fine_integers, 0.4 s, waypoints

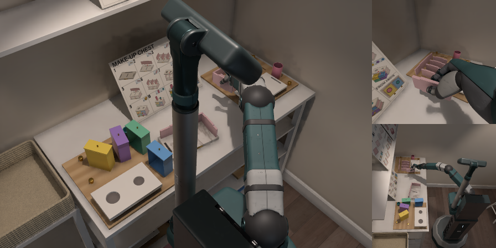R 530 644 947, -16 62 -77, 99 15 -8, 3, tips 15 38 124, 21 56 125, 5 56 125. Base. Camera -372 -221 1980, 43 54 -73, 78 -62 0
53046,64443,94695,-16722,-18913,-5086,307,1542,3819,12371,2073,5605,12536,474,5648,12525,0,0,0

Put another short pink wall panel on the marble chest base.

52939,64547,94769,-16685,-18926,-5087,0,1709,5201,11856,2015,4615,12151,438,5157,12304,-12849,631,-1028
